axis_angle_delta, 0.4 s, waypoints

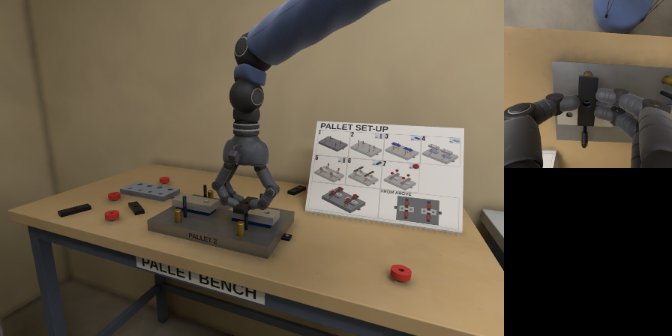R 508 -458 951, 0 0 -100, 30 95 0, 22, tips 0 -24 157, 15 20 159, -15 20 159. Base. Camera -187 -543 1239, 96 10 -26, 10 -99 1

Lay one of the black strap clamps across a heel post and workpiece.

position: 0.0 0.1 -1.0; gripper: 0.7; thumb: 0.0 1.3 -0.6; index: 0.0 -1.2 -0.5; middle: 0.0 -1.1 -0.5
base: 0.0 0.0 0.0
